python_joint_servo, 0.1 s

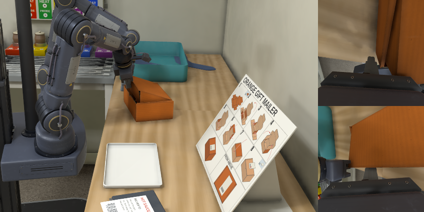R joints -14 13 27 115 -14 41 52, 361 29 103, 22 44 -87, -3 -89 -45, 0. L joints -49 19 -37 108 0 69 12, 354 127 53, -18 -10 -98, -3 -99 10, 0. Torso joints 343. Base. Camera 84 -1623 677, 22 90 -37, 97 -23 3
right.servo_j([-0.247, 0.221, 0.470, 2.007, -0.241, 0.707, 0.903])
right.gripper.move(0.000)
left.servo_j([-0.856, 0.330, -0.646, 1.892, -0.007, 1.212, 0.210])
left.gripper.move(0.000)
torso.move(0.343)
base.move(0.000, 0.000, 0.000)

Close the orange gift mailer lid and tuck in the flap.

right.servo_j([-0.250, 0.145, 0.490, 2.039, -0.198, 0.738, 0.899])
left.servo_j([-0.843, 0.372, -0.640, 1.913, -0.003, 1.209, 0.210])
